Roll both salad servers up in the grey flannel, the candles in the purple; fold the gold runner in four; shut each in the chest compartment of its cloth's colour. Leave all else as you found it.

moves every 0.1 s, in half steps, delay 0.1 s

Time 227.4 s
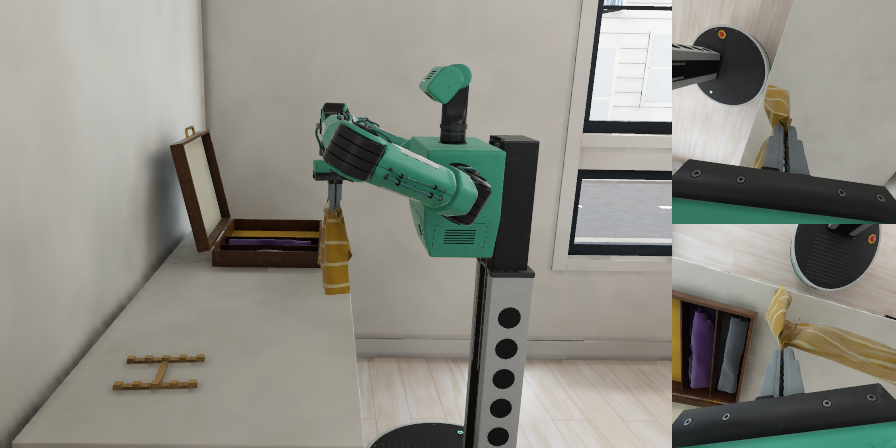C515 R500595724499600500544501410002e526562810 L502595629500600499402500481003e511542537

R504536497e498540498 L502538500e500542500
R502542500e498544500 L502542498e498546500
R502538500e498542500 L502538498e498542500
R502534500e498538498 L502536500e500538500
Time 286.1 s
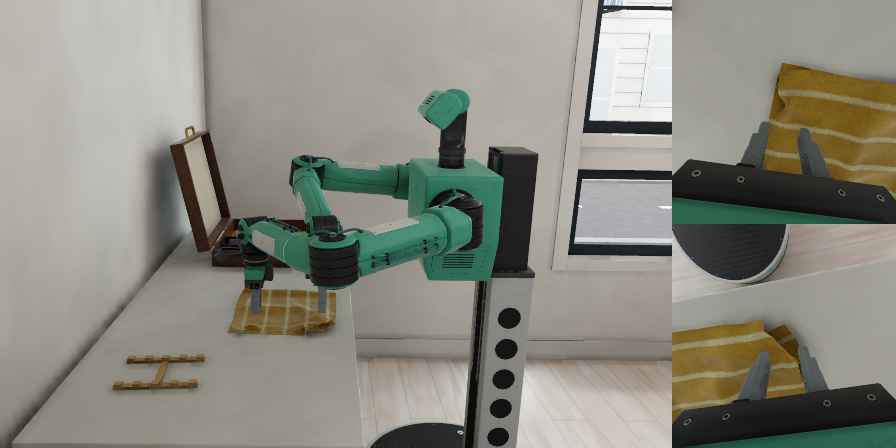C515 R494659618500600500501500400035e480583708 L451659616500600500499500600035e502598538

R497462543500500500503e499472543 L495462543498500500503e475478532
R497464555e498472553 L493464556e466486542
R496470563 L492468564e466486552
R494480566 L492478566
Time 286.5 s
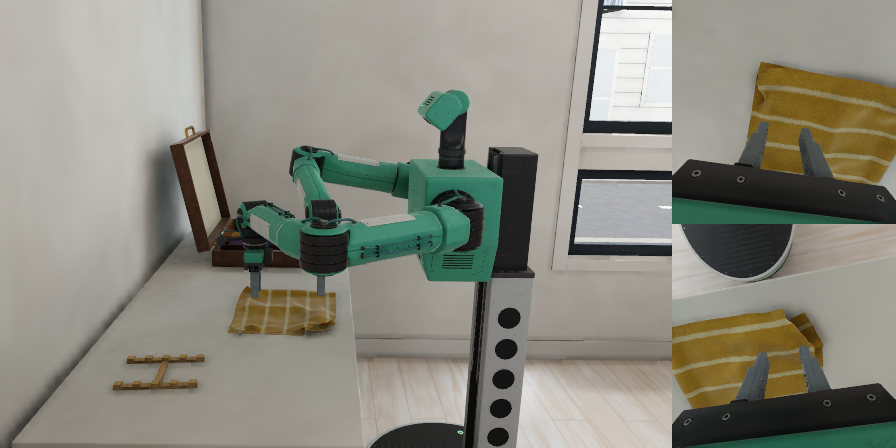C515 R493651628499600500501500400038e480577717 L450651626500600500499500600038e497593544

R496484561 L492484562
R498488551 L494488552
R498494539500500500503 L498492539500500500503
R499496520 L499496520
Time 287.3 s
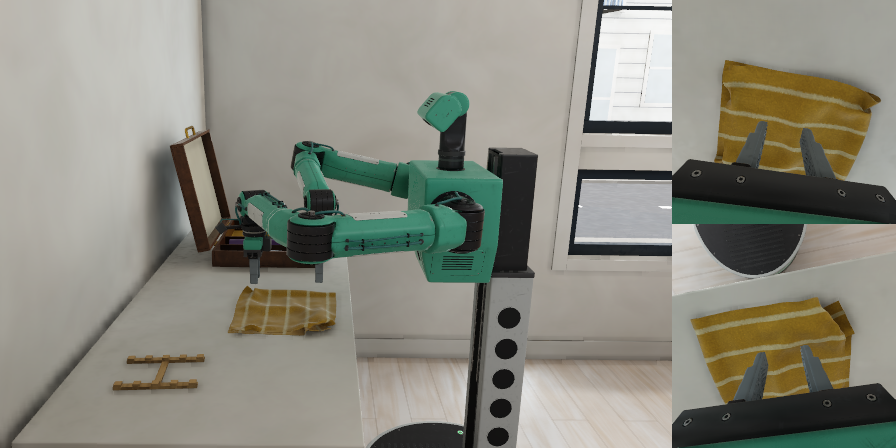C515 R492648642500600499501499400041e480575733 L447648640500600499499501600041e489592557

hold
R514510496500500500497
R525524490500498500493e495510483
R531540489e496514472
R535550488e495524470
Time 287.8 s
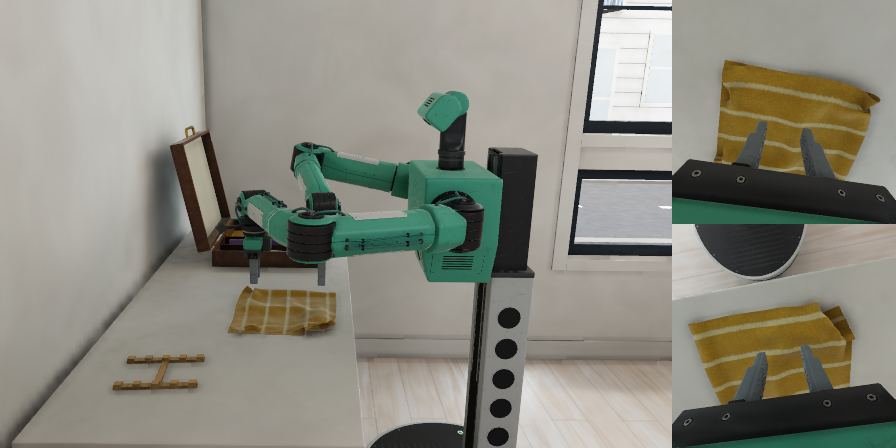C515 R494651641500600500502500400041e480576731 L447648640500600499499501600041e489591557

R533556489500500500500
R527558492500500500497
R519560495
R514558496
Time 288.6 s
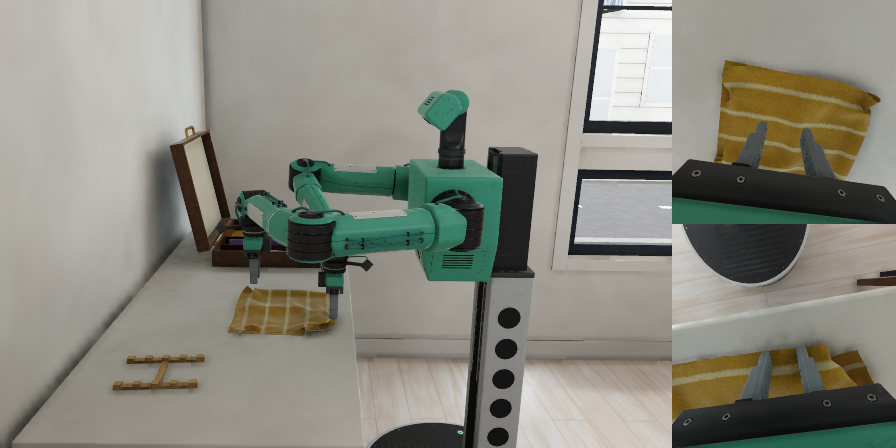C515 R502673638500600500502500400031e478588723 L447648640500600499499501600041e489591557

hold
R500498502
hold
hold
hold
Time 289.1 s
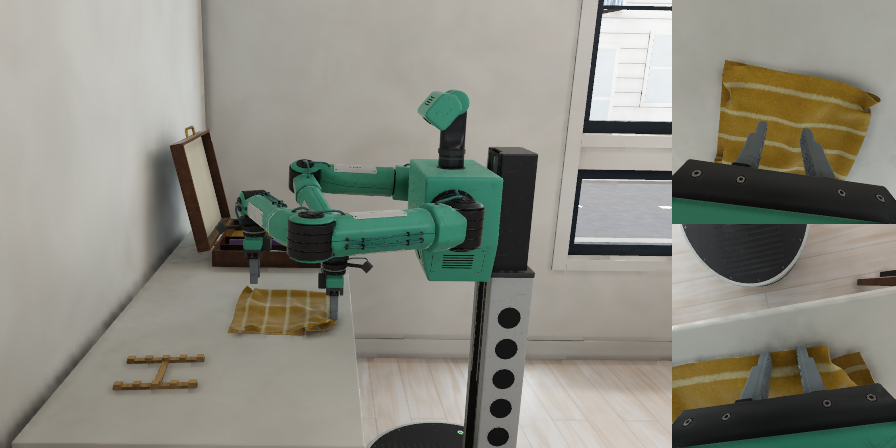C515 R502674638500600500502500400031e478589723 L447648640500600499499501600041e489591557

R502500502
R502502502
R502504502
R502504502
R502504502
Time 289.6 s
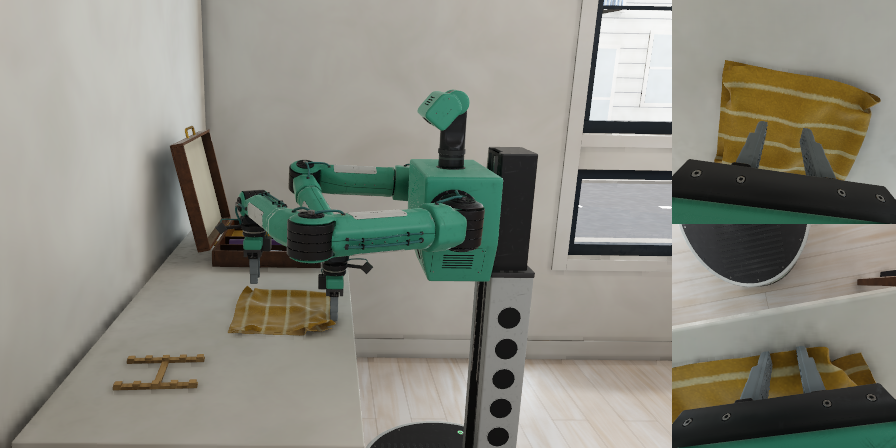C515 R503675638500600500502500400031e478589723 L447648640500600499499501600041e489591557

R502504502
hold
R501504504
R501504506500500500492
R501504508
R503504508500500500496
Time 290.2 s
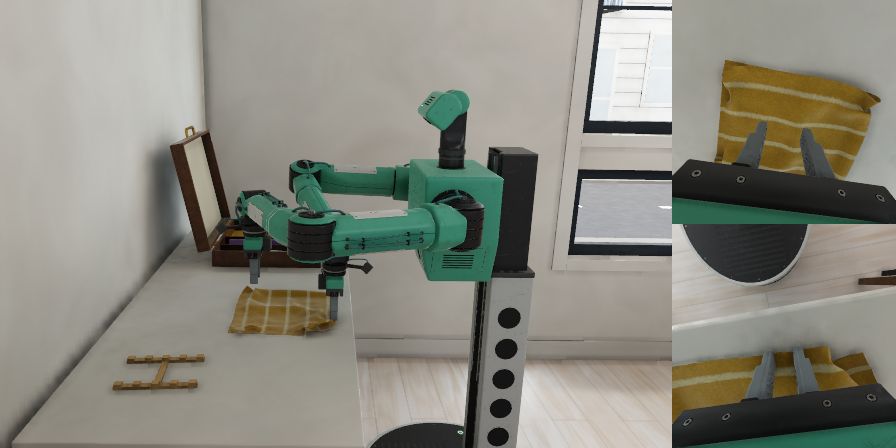C515 R502675638499600500502500400022e478589723 L447648640500600499499501600041e489591557

R503504508
R503504506500500498495
R501504508
R501504508500500500496
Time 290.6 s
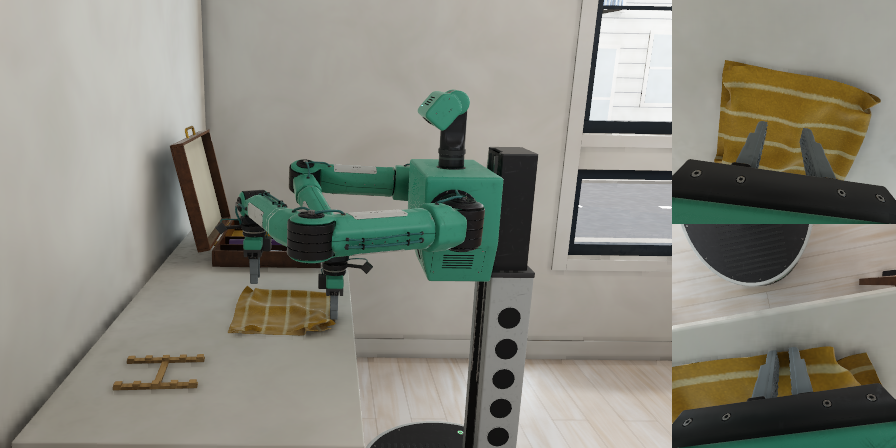C515 R502675639500600500502500400013e478589723 L447648640500600499499501600041e489591557

R502504512
R504504510500500500495
R503504508500500498495
hold
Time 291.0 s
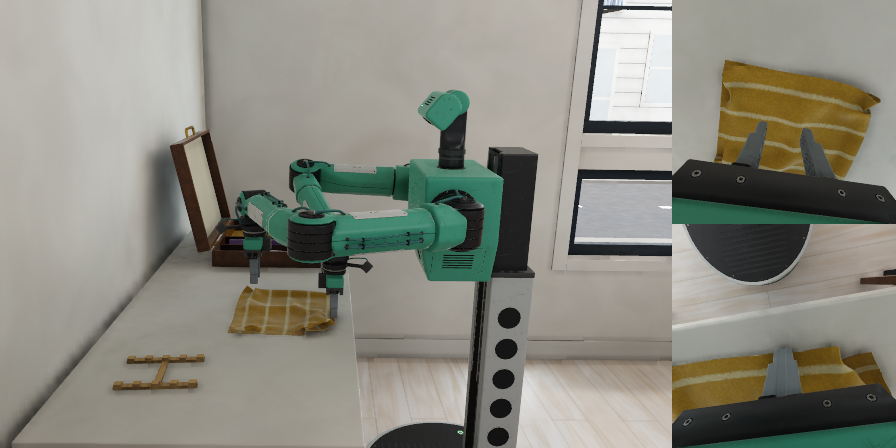C515 R502675641499600500502500400000e478589725 L447648640500600499499501600041e489591557

hold
R502504502500500500500
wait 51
R503500504500500500507
R503496504500500500511
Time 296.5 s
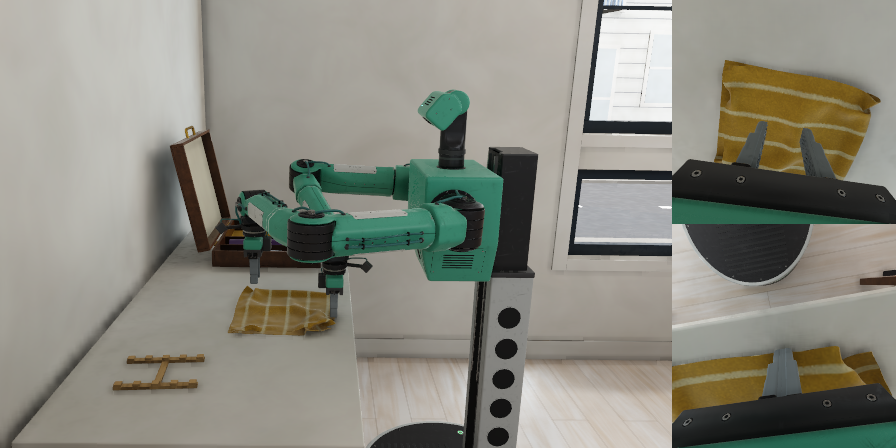C515 R502675641500600500502500400000e478589725 L447648640500600499499501600041e489591557

R502490502
R502484500498502498511
R498486498
R493490497500500500508
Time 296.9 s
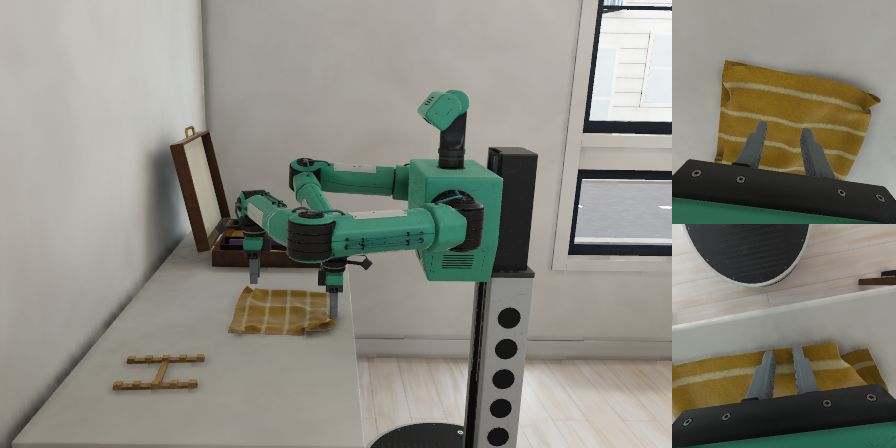C515 R502673640500600500501500400022e478588726 L447648640500600499499501600041e489591557

R491492495
R493496495
R498506498
R500512500
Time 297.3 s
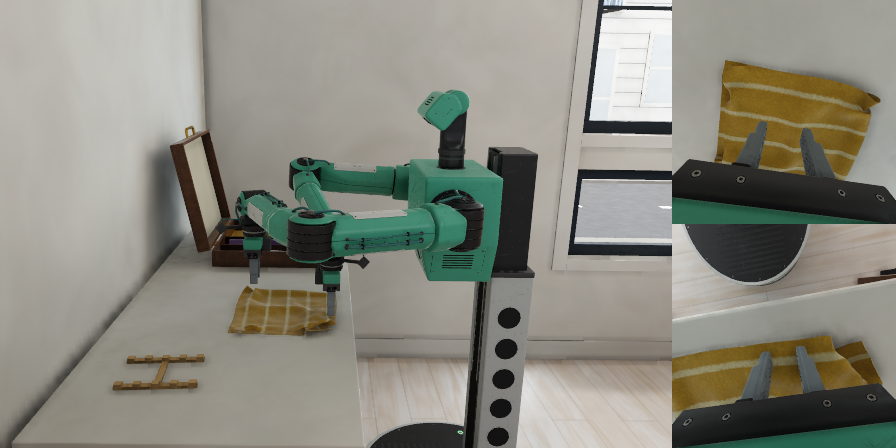C515 R500672639500600500502500400030e478587725 L447648640500600499499501600041e489591557

R500512502
R502508502
R502504502
hold
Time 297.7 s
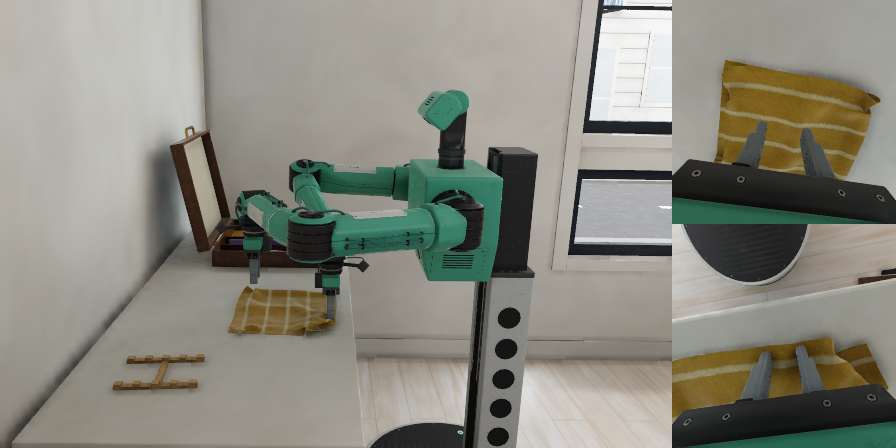C515 R500674639500600500502500400030e478589725 L447648640500600499499501600041e489591557

hold
R502500502
R502502502
R502504502
hold
R502504502
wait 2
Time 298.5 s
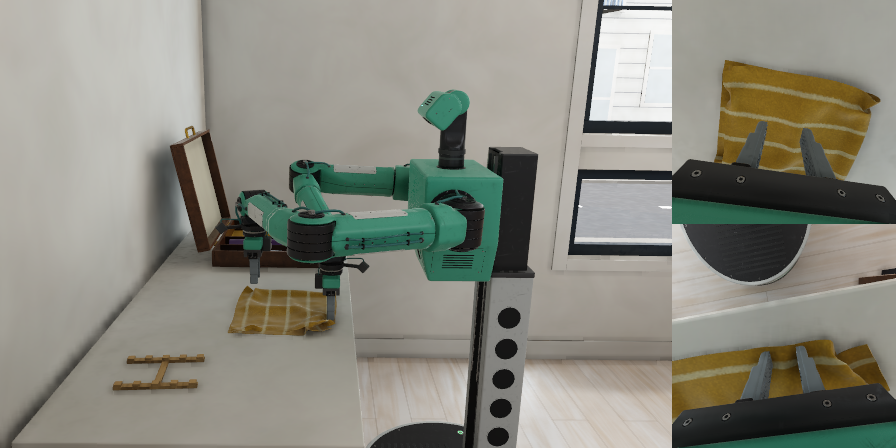C515 R500675639500600500502500400030e478589725 L447648640500600499499501600041e489591557

hold
R502504502500500500493
hold
R501504504
hold
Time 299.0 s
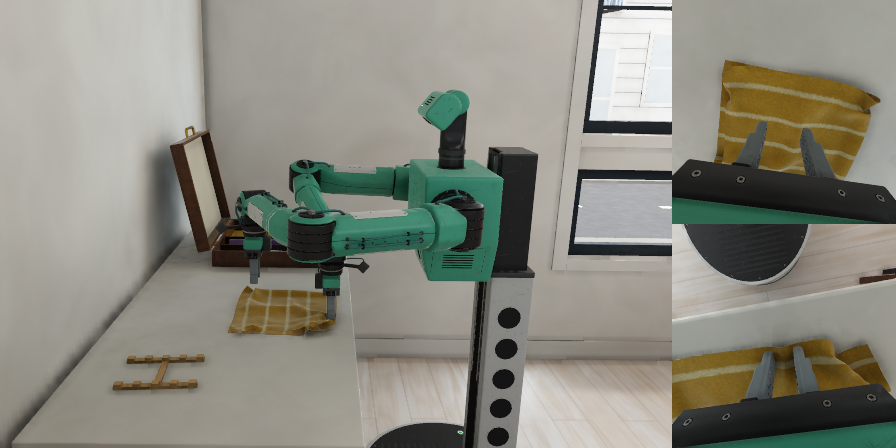C515 R500675639500600500502500400023e478589725 L447648640500600499499501600041e489591557

R502504502498500500496
hold
R502504502500500500495
R503504504
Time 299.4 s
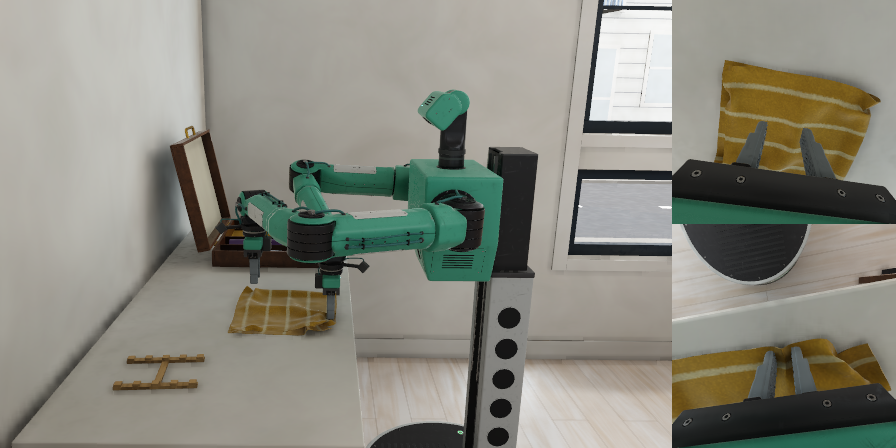C515 R500675640500600500502500400014e478589725 L447648640500600499499501600041e489591557

R503504504500500500495
hold
R501502504498500500495
R501504504
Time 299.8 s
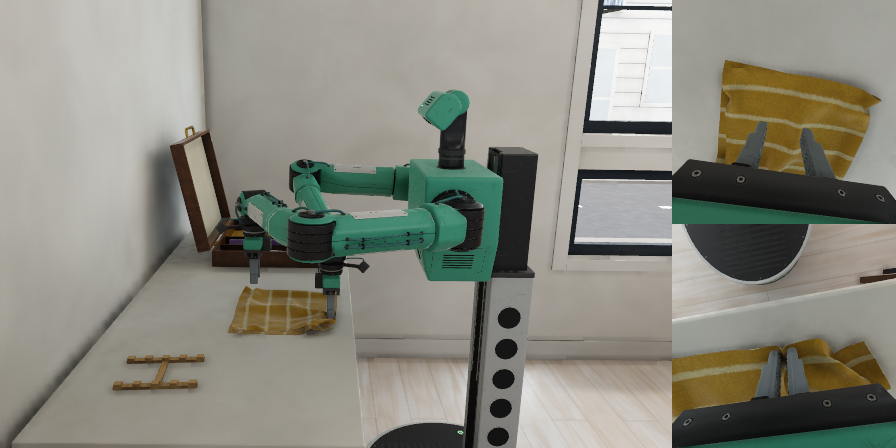C515 R500675640500600500502500400003e478589725 L447648640500600499499501600041e489591557

hold
hold
R502504502
R502504502500500500490
hold
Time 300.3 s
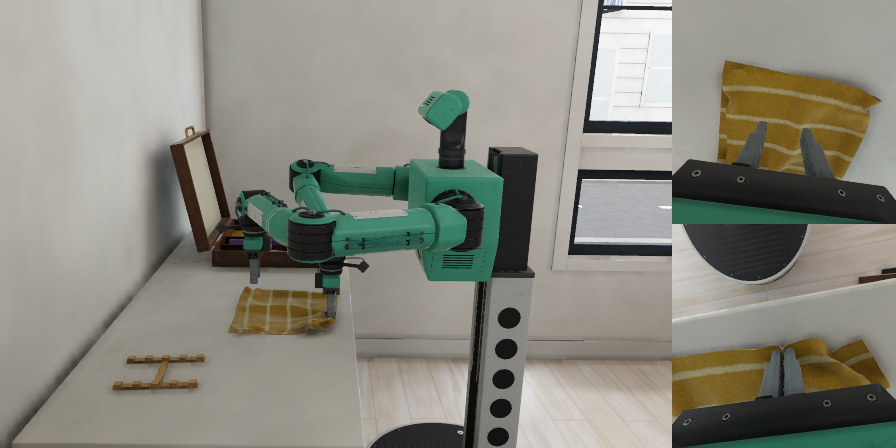C515 R500675640500600500502500400002e478589726 L447648640500600499499501600041e489591557

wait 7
R502498502498500498500
R502490502496502499500
R502480502494502499500
R500474502490500500500
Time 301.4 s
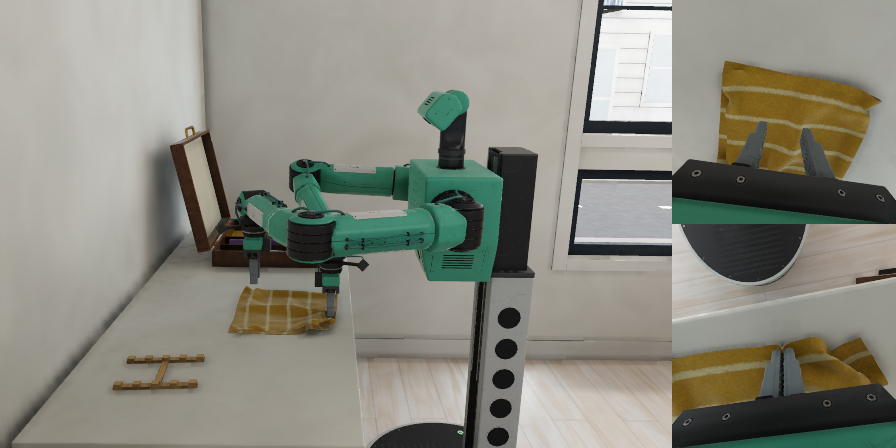C515 R500673640500600498501498400002e478589727 L447648640500600499499501600041e489591557

R500472502482500501500
R500472502474500500500
R498472502470500501500
R499474504470500501500
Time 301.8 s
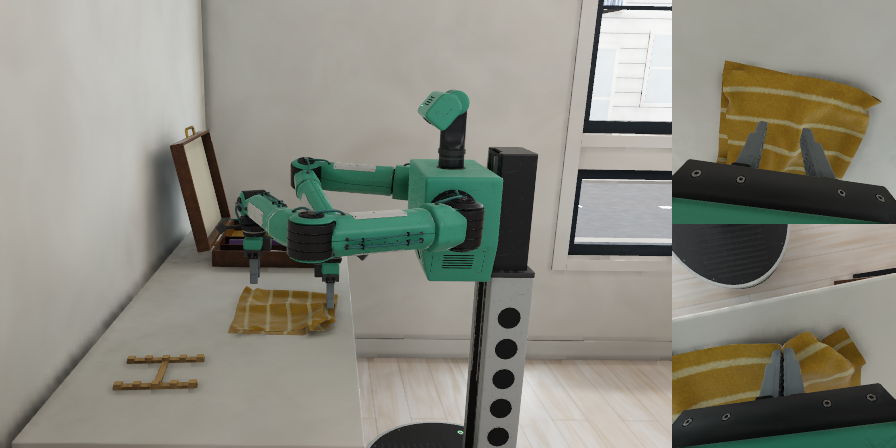C515 R500667640501598482501482402002e479589736 L447648640500600499499501600041e489591557

R499474508472500500500
R497474509474500500500
R499480508478500499500
R501486506486500500500
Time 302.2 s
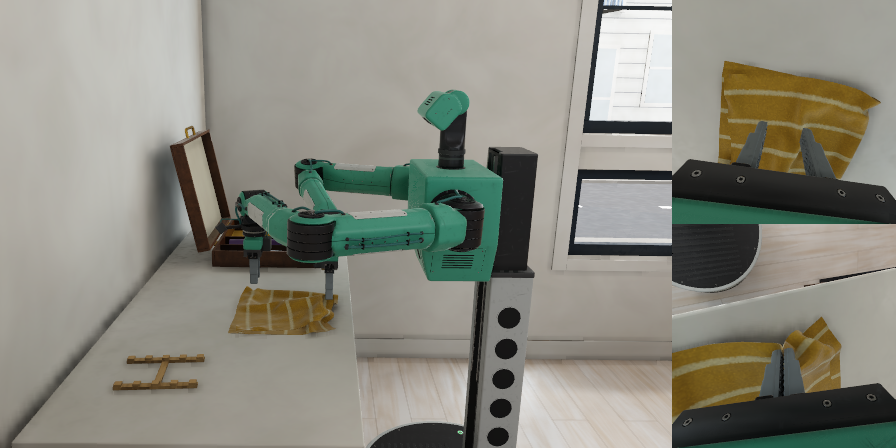C515 R499662642501593462501462407002e481592750 L447648640500600499499501600041e489591557

hold
R502498500498500500500
hold
hold
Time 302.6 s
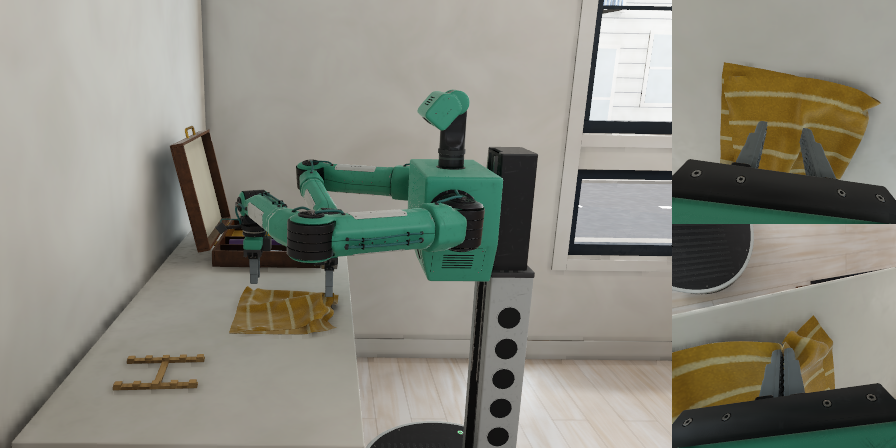C515 R499661642501591458501458409002e482593755 L447648640500600499499501600041e489591557

hold
R502504500506500499500
R502512500514500500500
R502520498522500501500
R502526498529500502500
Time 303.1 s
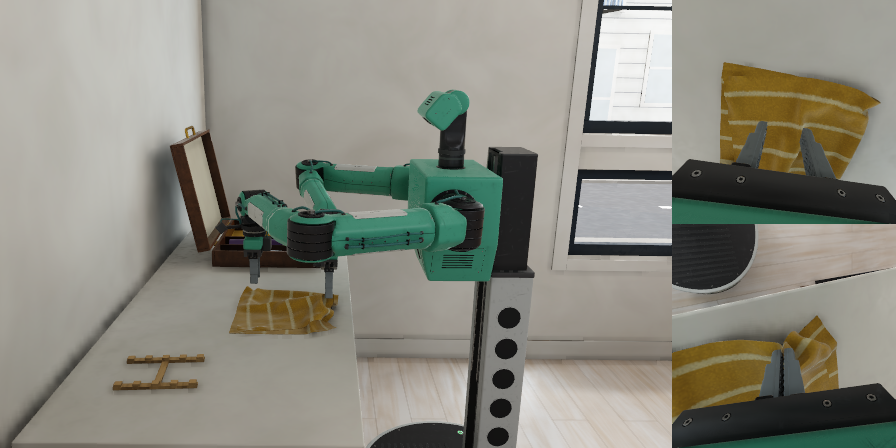C515 R499663642501593463501463407002e481593752 L447648640500600499499501600041e489591557

R504528497531500501500
R504526497530500499500e491482429
R502524498528500500500
R504524497524500500500
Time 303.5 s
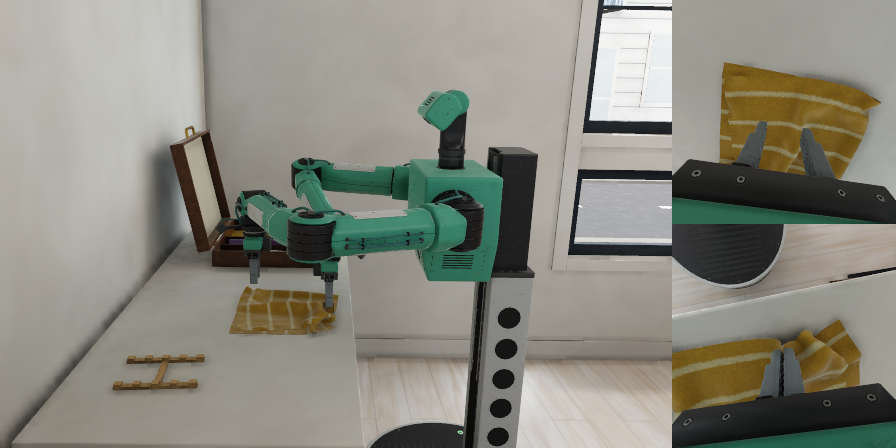C515 R499669641501599484501484401002e479589738 L447648640500600499499501600041e489591557

R504518497518500501500
R504512499512498502500
hold
hold
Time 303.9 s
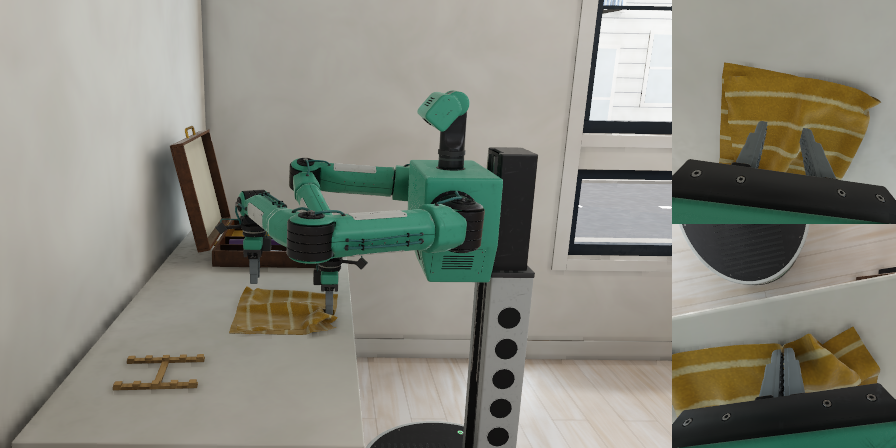C515 R499673641500600499502499400002e478588727 L447648640500600499499501600041e489591557

hold
hold
R502500500500500500513
hold
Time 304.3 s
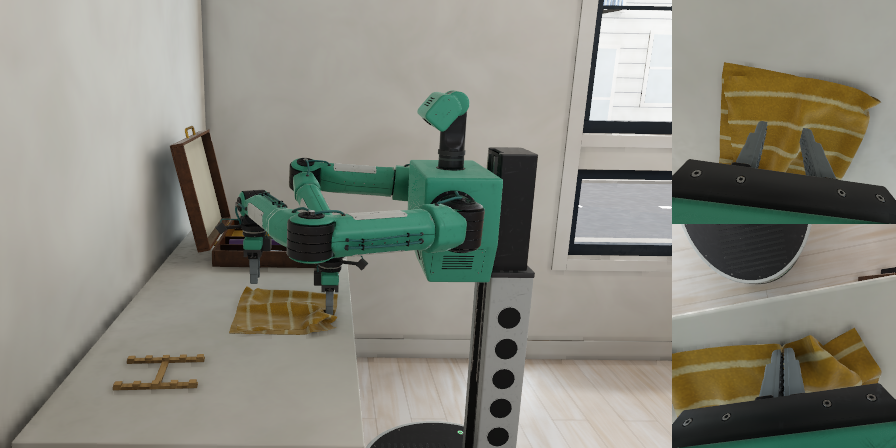C515 R499673641500600499502499400002e478588727 L447648640500600499499501600041e489591557

hold
R500498502
hold
hold
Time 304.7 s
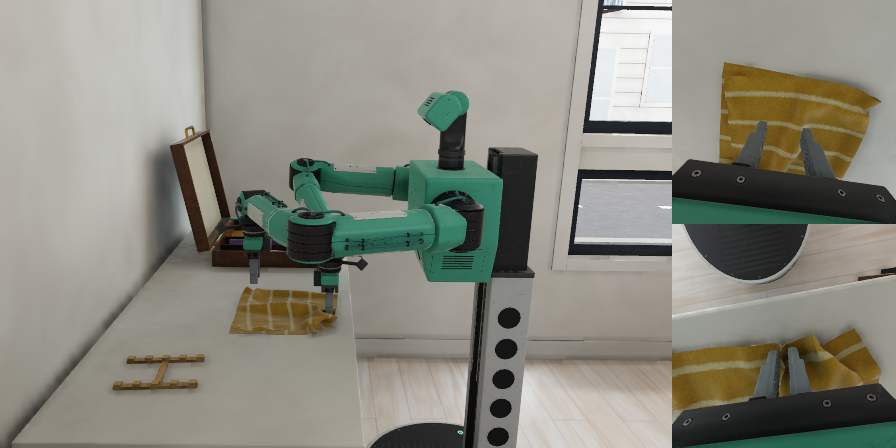C515 R499673641500600499502499400015e478588727 L447648640500600499499501600041e489592557

R502498502500500500517
hold
hold
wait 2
R502484502 L501498506
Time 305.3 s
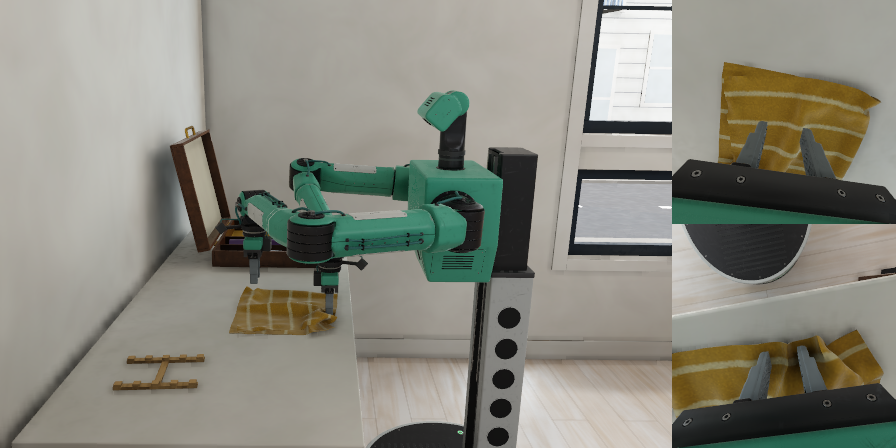C515 R499673641500600500502500400032e478588727 L447648640500600499499501600041e489592557

R503468504500502500500 L498498514502500502500
R503458506 L498498523
R504456510502500500500 L498498529500498500497
R501456522 L498498537
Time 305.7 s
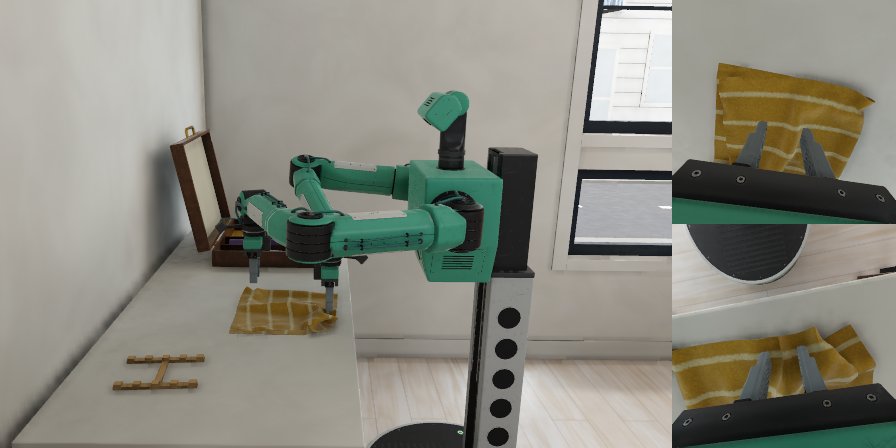C515 R499668641500600500501500400032e478585728 L447648642500600501499499600041e488592559

R497458535500500500497 L496500541
R497462547500500500497 L495500547
R499468555 L496502551500500502497
R499478557 L496502551e483498549
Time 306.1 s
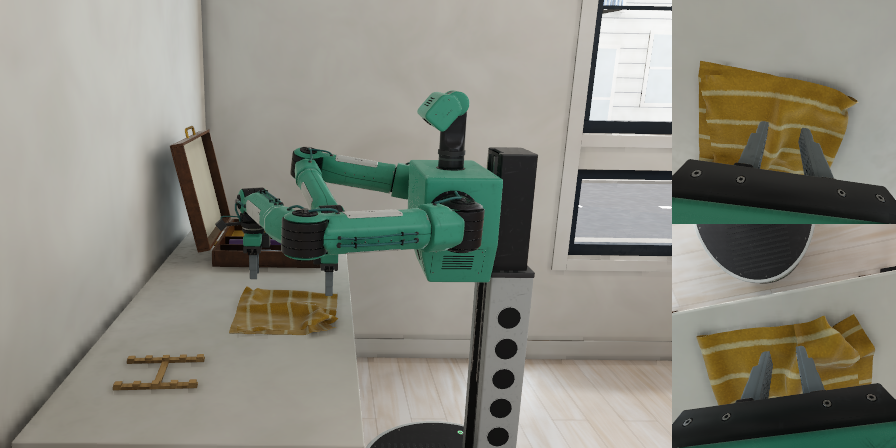C515 R498659648500600500501500400029e480579736 L445648651500600500498500600038e485592567

R497486557 L498502549
R497494555 L497504547
R498500553 L497510547500500500497
R500500553 L497510547
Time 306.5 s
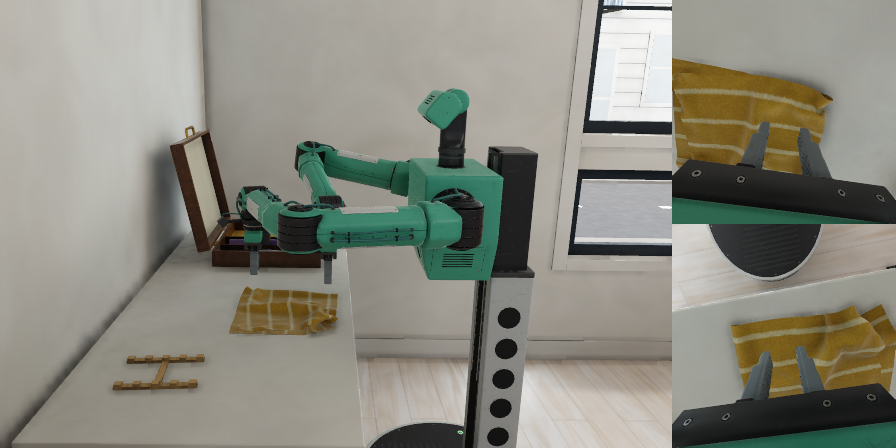C515 R498655660500600500501500400029e482577749 L444649662500600500498500600035e482592577

R500500553 L497510547
R500502551 L499512543
R501502544e519496544 L500512536
R501502532 L500508528e496502529
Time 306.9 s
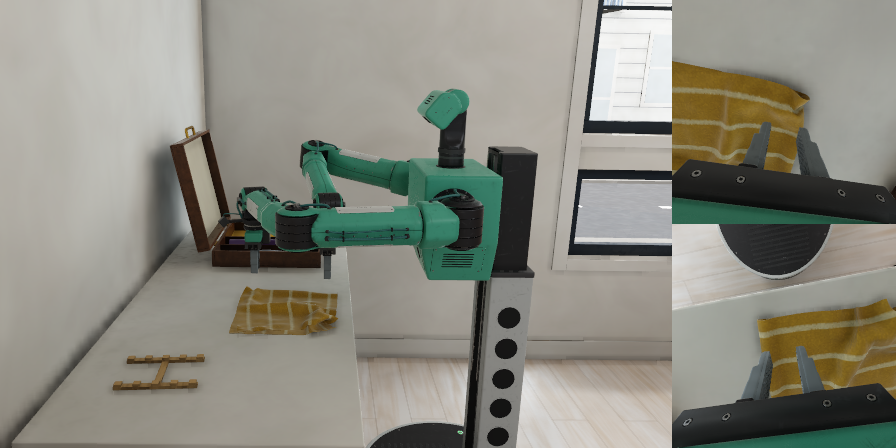C515 R497656672500600500501500400029e486577761 L443652672500600500498500600032e480594587

R501502522 L499504518
R500500512 L502500510
L502502502
hold
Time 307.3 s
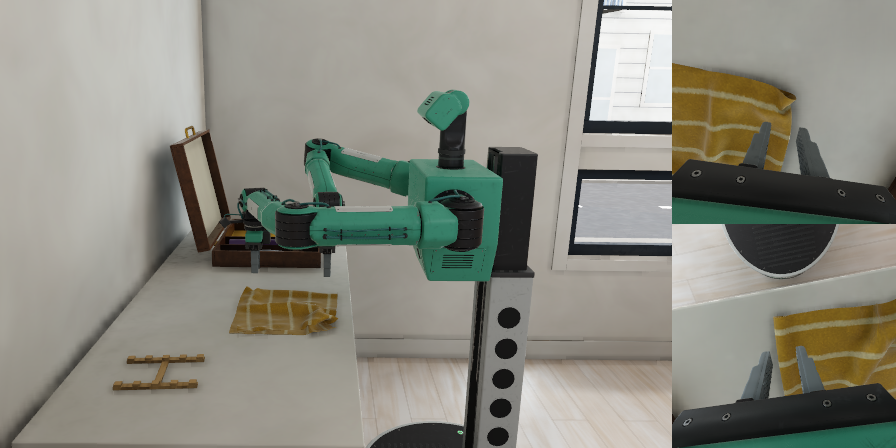C515 R497657678500600500501500400029e488577767 L443654677500600500498500600032e480595591

hold
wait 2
L502498498
R502498498 L503498495
hold
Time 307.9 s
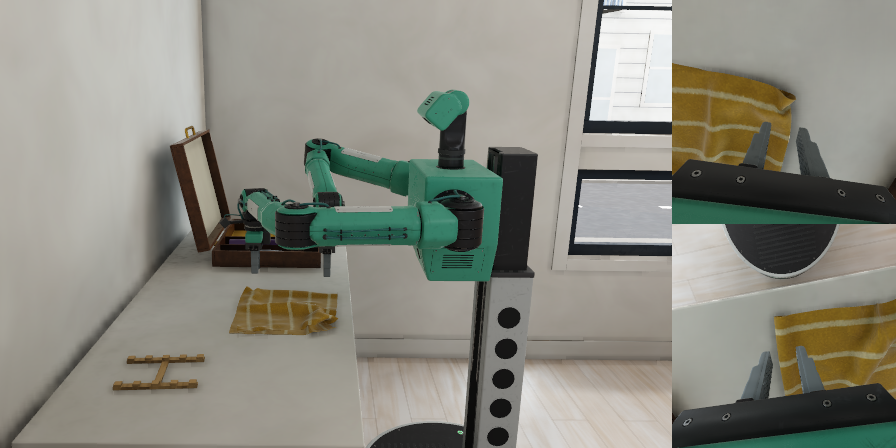C515 R497657678501600500501500400029e488577767 L443654677500600500498500600032e480595591

hold
hold
R499504496 L504506497
R499512494 L506514497
